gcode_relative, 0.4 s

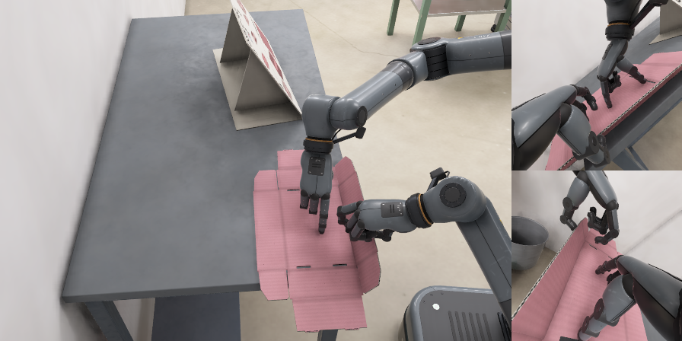R 576 -5 14, 1 1 -100, 8 100 1, 69, tips 14 -12 122, 29 104 124, 6 44 73, -13 40 66. L 494 85 50, 26 -6 -96, -96 1 -26, 30, tips 17 -14 108, 27 -77 109, 6 -44 75, -13 -40 67. Base. Camera 628 674 845, 9 -68 -72, -99 -10 -3

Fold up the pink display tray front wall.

T1 G91 G1 X0.0 Y0.0 Z0.0 A0.0 B0.0 C0.0 S65.5
T2 G91 G1 X35.3 Y5.9 Z1.3 A2.9 B0.8 C0.7 S27.9
